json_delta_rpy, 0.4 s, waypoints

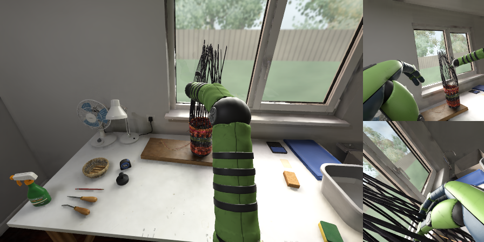R 658 -807 534, 68 -65 -34, -69 -72 0, 22, tips 14 24 147, 23 62 144, 6 60 143. L 666 149 559, -15 -72 -68, -42 67 -61, 118, tips 15 27 141, 23 -110 144, 6 -110 144. Head -40 29. Camera 43 -59 841, 67 -56 -49, -64 -77 0

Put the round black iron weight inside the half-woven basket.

{"right": {"position": {"x": -45.4, "y": 11.9, "z": 69.0}, "rotation": {"roll": 0.0, "pitch": 0.3, "yaw": 8.4}, "grip": 0.21, "thumb": {"thumb_x": 1.0, "thumb_y": -2.0, "thumb_z": 0.0}, "index": {"index_x": 0.0, "index_y": -1.8, "index_z": 0.6}, "middle": {"middle_x": 0.4, "middle_y": 1.6, "middle_z": 0.7}}}
